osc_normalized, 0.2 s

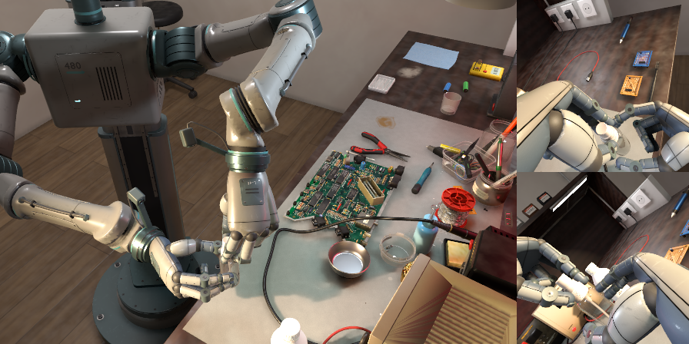R 602 286 109, 2 100 -2, 100 -2 -1, 42, tips 15 19 122, 24 76 123, 6 76 122, -9 32 78, -18 32 70. L 602 294 153, -8 -23 -97, -97 -19 12, 15, tips 15 -32 121, 24 -63 123, 6 -62 122, -8 -29 64, -17 -31 56. Camera 1054 306 694, -76 6 -65, 7 100 0

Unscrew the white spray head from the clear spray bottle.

[0.000, 0.000, 0.000, 0.000, 0.000, 0.000, 0.09, 0.000, 0.000, 0.000, 0.000, 0.000, 0.000, 0.000, 0.000, 0.000, 0.000, 0.000, 0.000, 0.000, 0.000, 0.000, 0.000, 0.002, 0.002, 0.002, 0.006, 0.000, 0.99, 0.000, 0.000, 0.000, 0.000, 0.000, 0.000, 0.000, 0.000, 0.000, 0.000, 0.000, 0.000, 0.000, 0.000, 0.000]
